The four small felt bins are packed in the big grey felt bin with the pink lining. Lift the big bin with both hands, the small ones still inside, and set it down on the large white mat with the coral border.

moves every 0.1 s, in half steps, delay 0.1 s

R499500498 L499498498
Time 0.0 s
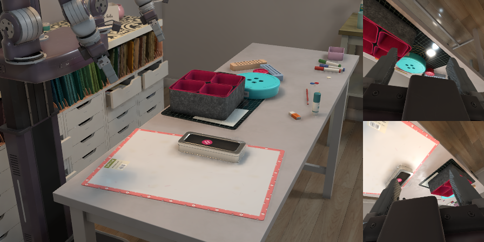C525 R437620597528591532455483588094e388510598 L474632745542590490495513599094e430519725

R501500502499498498500 L502498499502504499500
R504500507497494497500 L506500495504510499500
R512504516492488494500 L515502493509522498500
R519508528487480490500 L525504489515534495500
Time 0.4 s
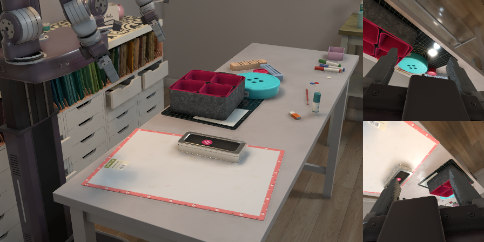C525 R438620599528591531451486586094e388511599 L476632744542590490503510599094e431519725

R527512540483472486500 L535506486520546493500
R535514549480466483500 L544506483523558490500
R540516556477462483500 L550508481526564491500
R541516560474460482500 L551510480528566489500
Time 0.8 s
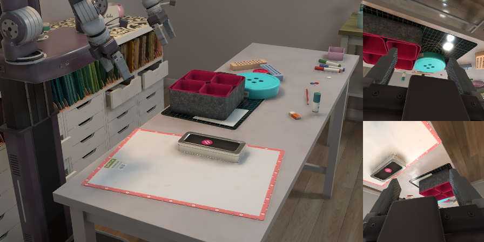C525 R445623608531592525434502575094e390512603 L484634741542590488537495593094e434522724

R542516561474460482500 L553510478528564489500
R541518563476460484460 L553508478528564489460
R541520563474462485460 L553508478528566487460
R542520564474462485461 L553510478528566487460
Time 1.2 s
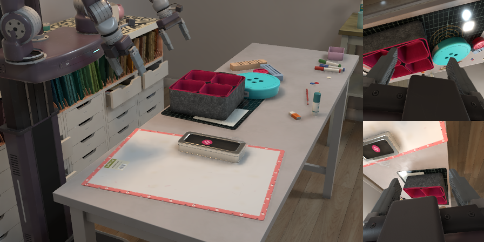C525 R454628621535592517416523550075e395516610 L495636737543589486574474562078e440526722

R542522564473460487500 L554510480528564487489
R543522563474460488500 L554510480528564487500
R543520563472460489500 L553512478528564487500
R543522563472462489500 L553512478529564485500
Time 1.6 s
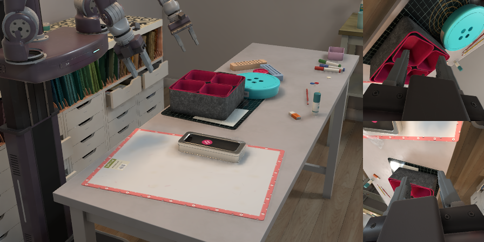C525 R464634636540591507409539513052e408521622 L509640732544588483590456506052e447534720

R542522561471462491500 L551512480529564485500
R539522561471460491500 L550512478529564485500
R538524560469460492500 L548514480529564485500
R538522557469462492500 L547512481530562482500
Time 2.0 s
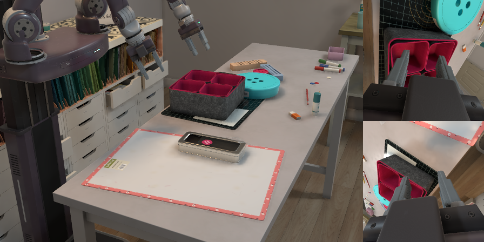C525 R473639649544590499412543478052e419526635 L520643727545587481575451455052e453541718

R538524554469462495500 L546512479530562482500
R537524552469462495500 L544514481531562484500
R535524549468462496500 L543514482531562484500
R532524546468462496500 L543516482530562482500
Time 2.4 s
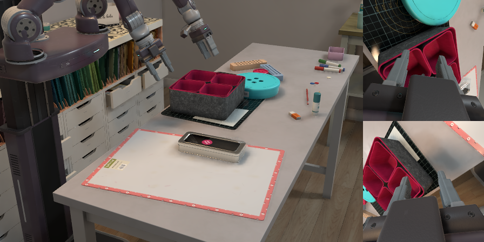C525 R482645661548587491424536445052e423536646 L530647723546586479539459417052e458548717

R532522544467462499500 L541516483531562481500
R531522539467464499500 L537516484531562481500
R527522535469466500500 L532514485530560482500
R525518529470468499500 L528514487528554484500
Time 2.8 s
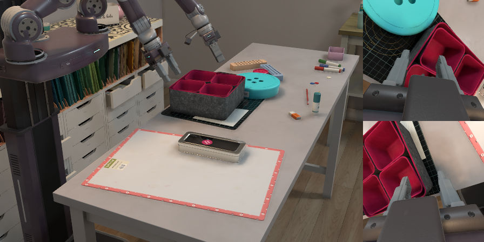C525 R488650668551584484440522423052e425544652 L538651720547585477497475403052e461555716

R518516521474472501500 L521512487524546485500
R515512514479478500500 L516508491518536487500
R509508508486484499500 L510504494513526491500
R504504505492490499500 L506502495510516494500
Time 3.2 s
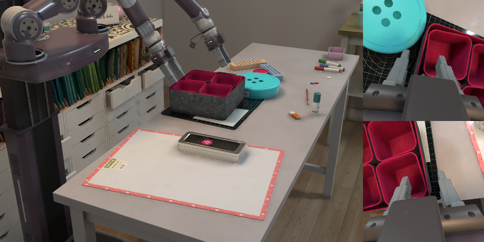C525 R493654673554581479457505410052e427553658 L544654718548584475463494407052e464562715

R500500503 L500500497505508496500
hold
R497498500500500500500 L497498500500500500500
hold
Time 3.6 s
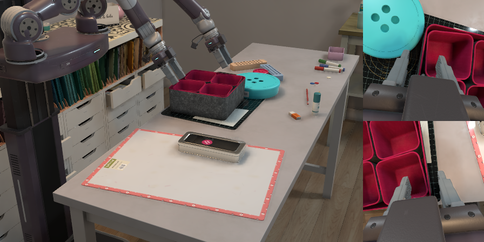C525 R493654674555581479459504409052e427554658 L544654718548584475459496409052e464563715

hold
L496496498
hold
hold
R495496497
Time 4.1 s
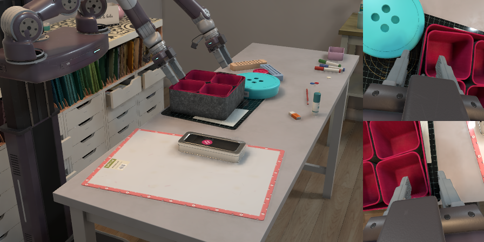C525 R493654674555581479459504409052e427554658 L544654718548584475459496409052e464563715

R493496495
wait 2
R497498500
L499498498
R500504497 L500504494
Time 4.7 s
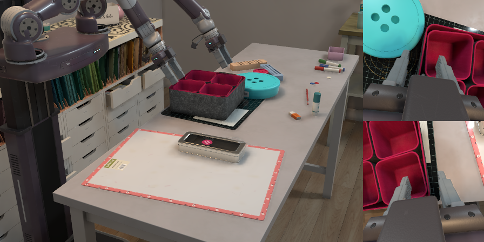C525 R493654673554581479459504409052e427554658 L544654718548584475459496409052e464563715

R505514496 L502512490
R512530492 L508528488
R518542490 L515542487
R521550490 L519548489
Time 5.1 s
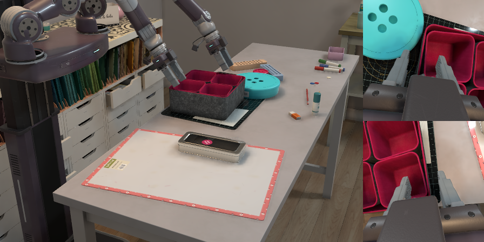C525 R495657673554581478459503409052e428557658 L545657716548584475459496409052e466566715

R519550492 L518548490
R515544493 L515542490
R510534494 L511532491
R505522493 L505520493
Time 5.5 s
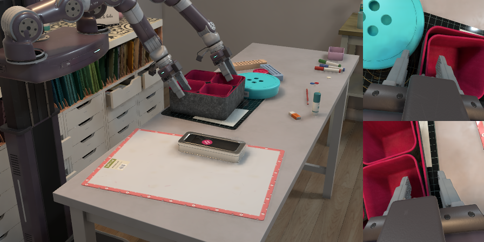C525 R499668671554581478459503409052e432567658 L550668714548584475459496409052e470576714

R502512496 L502510496
R500504497 L499504498
hold
hold
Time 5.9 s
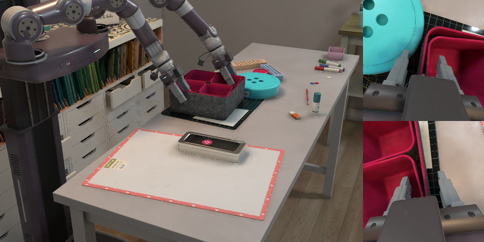C525 R501672670554581478459503409052e433571657 L551672713548584475459496409052e471579714

R496498498500498500460 L497496500502500499460
R496498498500498500460 L497496500502500499460
R496498498500500500473 L497496497500500500461
hold
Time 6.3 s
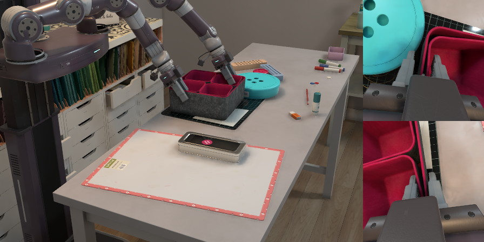C525 R501672670554581479459503409012e433571657 L552672714549584475459497409012e471579714

L497498500
hold
hold
hold
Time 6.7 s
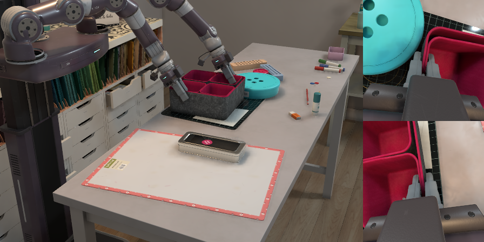C525 R501672670554581479459503409011e433571657 L551672713548584475459496409011e471579714

R497490500 L497490500
R497482500 L497480500
R497466497 L497464497
R493452492 L495452494
R491444489 L492444491
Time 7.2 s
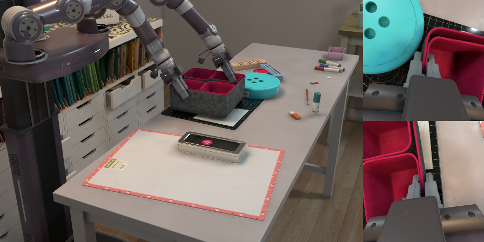C525 R501667670554581479459503409011e432565656 L551667713548584475459496409011e470574713

R491446489 L491444489
R492458491 L494456490
R493472492 L495474491
L498488494
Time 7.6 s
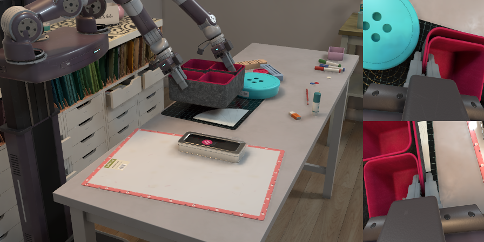C525 R500658668555581479459504409011e431559655 L550658712548584475459497409011e469568712

R499494498
L497496500
hold
hold
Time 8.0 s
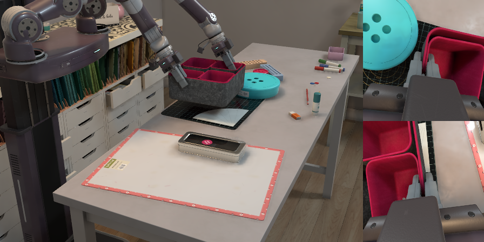C525 R500657668554581479459503409011e431557654 L551657711548584475459496409011e469567712

hold
hold
R492492491 L493492492
R489486481 L490486482
R481478466 L480476464
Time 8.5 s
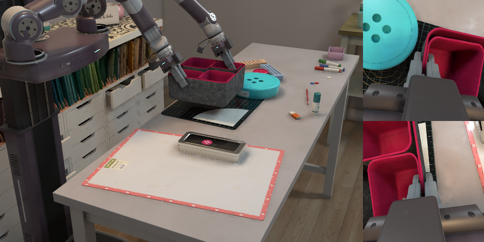C525 R499656667554581479459503409011e431555654 L550656710548584475459496409011e468565711

R474474448 L473472447
R465474425499500498500 L464472428500498500500
R457480407 L457478413
R452486399 L451484403
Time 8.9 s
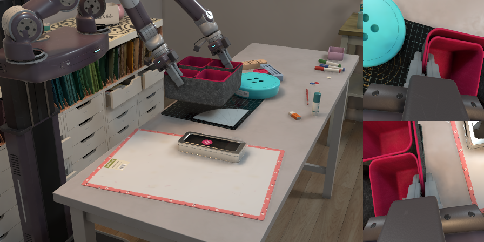C525 R495652657555581479460503408011e430548649 L545652700548584475459497409011e464560706

R453492396500500500500 L451492400500500500500
R451496397 L451496400
R450498395 L451498400500498500500
R451498397 L451496400
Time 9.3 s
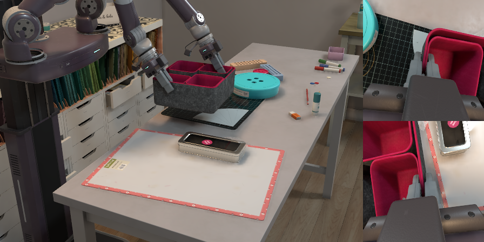C525 R485650635555581480461504408011e430539637 L535651679549584476460497408011e457554695

R451498397497500500500 L451496400
R451498397 L451496400
R451498397500500500500 L452496399
R451498397 L451496397
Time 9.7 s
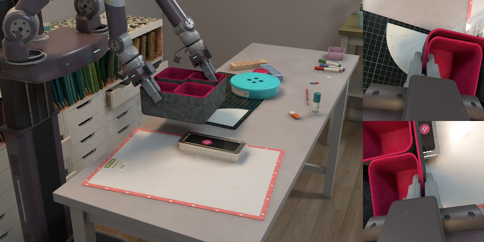C525 R474650611556581480462504408011e430535619 L524651655549584477461497408011e451550681

R451498397 L451498397
R451498397 L451498397499498498500
R451498397498500501500 L452498401
R451498397 L451498400
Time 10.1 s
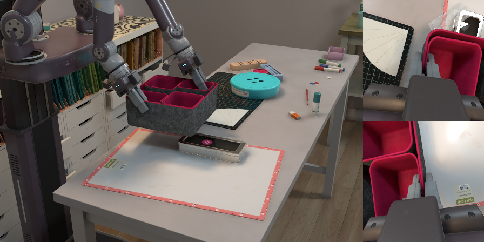C525 R465650592556581481462504408011e428535604 L515651636549584477462497408011e449548672

R452498399 L451498400e491496434
R452500399e483500446 L452500401e490502433
R452504399499500498500e478502459 L455504402498500501500e488506431
R454512400 L454512403e487516430
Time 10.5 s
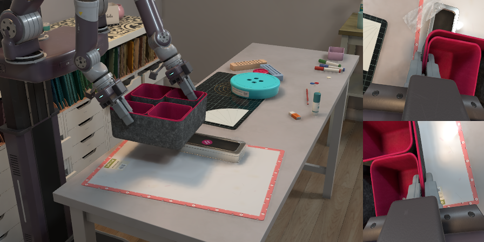C525 R454651567555581480462503407011e419535578 L503651612550584477462497407011e446547654

R454522403e472512440 L454522410500500500500e485528431
R461538420 L463538423e489542441
R470552441 L472552445
R483554467 L485556471
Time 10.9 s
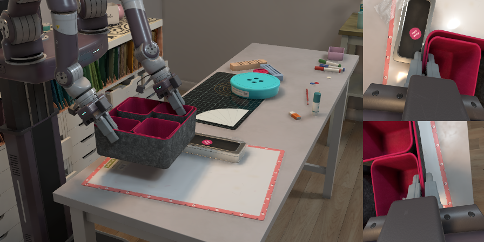C525 R446656550556581482463504407010e411541564 L495657595550584478463497407011e444553643

R492552488 L494556490
R497548500 L498550501498500501500
R497536503 L501536504
R497522503 L501524504
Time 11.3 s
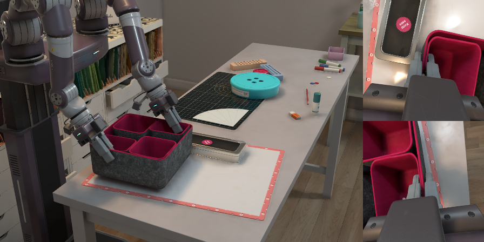C525 R444668545556581481463504407011e411553556 L493669590549584478463497407011e444564638

R497512503 L498514504
R498506504 L498508504
hold
R500500503
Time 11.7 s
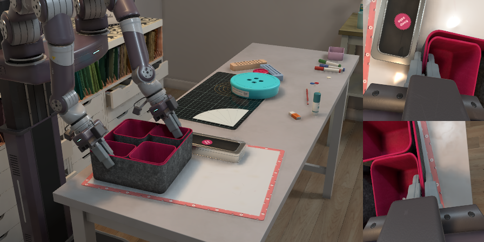C525 R444672545556580481463504407011e412557555 L493672590549584477463496407011e444567638

L501504504
hold
R500500503500500503540 L501504504500500500540
R500500503500500503540 L501502504500500500540
R501500504500500500540 L501502504500498500535
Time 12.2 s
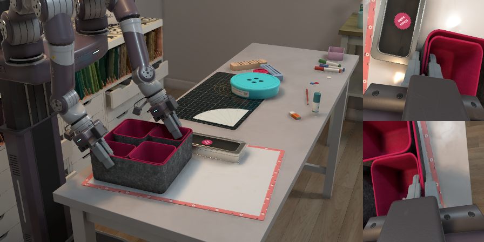C525 R444672545555581481463503407041e412557555 L493673590549584477463497407048e444568638

R501496504500500500511
R495494504 L497494503
R493486504 L494486505
R488476508 L488476508
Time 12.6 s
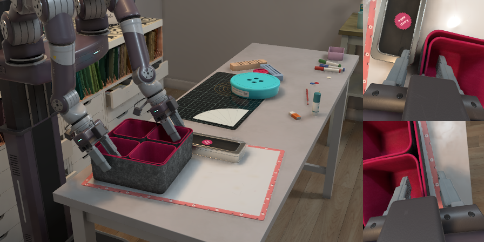C525 R444671545555581481463503407052e412556556 L493672590549584478464497407052e444567638

R482460510 L482462510
R474446512 L476448515
R466436513 L469436519
R461432515 L462432520
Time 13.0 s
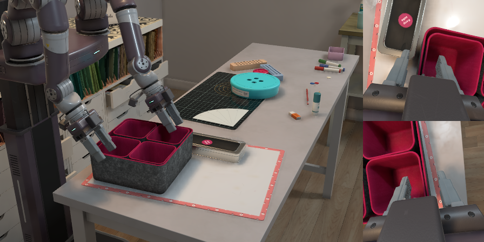C525 R439663547555581481463503407052e408549557 L489663592549584477463496407052e441560640

R456430517501500502500 L457432521
R456436517501500502540 L457438524500500500540
R458446515500500503540 L459446522500500500540
R465456514501500502532 L466458519501500502539
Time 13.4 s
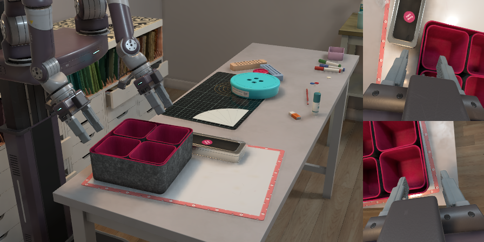C525 R430649550555582481463503407077e398534562 L480649596550584477463496407070e435546645

R475470511 L475472514
R485484507 L487484509
L495492504
L498498504
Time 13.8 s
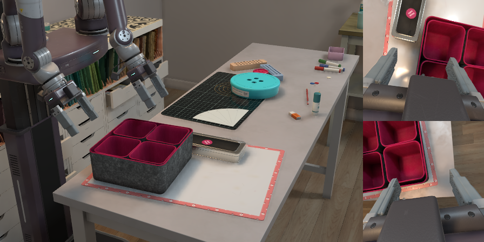C525 R425644551554582481463504407094e392527566 L475644598549584477463496407094e431539648

R500498503
hold
hold
hold
R500498506 L498498504
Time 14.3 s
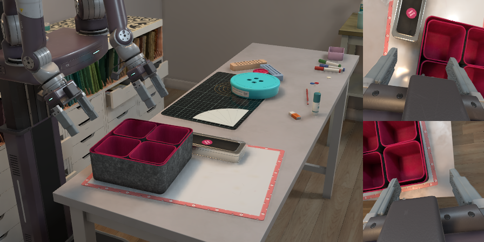C525 R425644551554582482463504407094e392527566 L475644598549584477463497407094e431539648

R501498507 L497496505
hold
hold
hold
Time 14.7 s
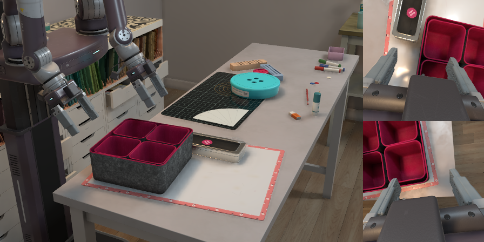C525 R426644552554582482463504407094e392527566 L475644598549584477463497407094e431539648

hold
hold
hold
hold
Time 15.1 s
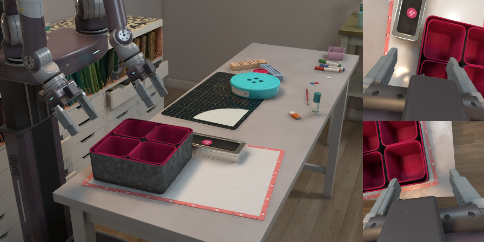C525 R426644552554582482463504407094e392527566 L475644598549584477463497407094e431539648

hold
hold
hold
hold
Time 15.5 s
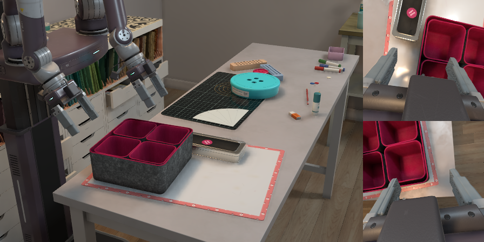C525 R426644552554582482463504407094e392527566 L475644598549584477463497407094e431539648

done
